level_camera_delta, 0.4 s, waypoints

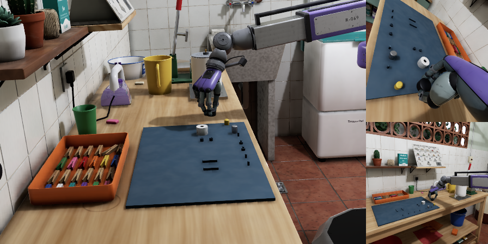R 67 456 1464, 1 100 0, -58 0 -81, 23, tips 15 29 122, 24 68 123, 6 67 122, -8 28 65, -17 31 57. Base. Camera 513, -2 32 95, 100 6 0

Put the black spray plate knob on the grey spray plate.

R501458592499512500485t502519494i498490498m500490496r500500498l500500501 B500500500
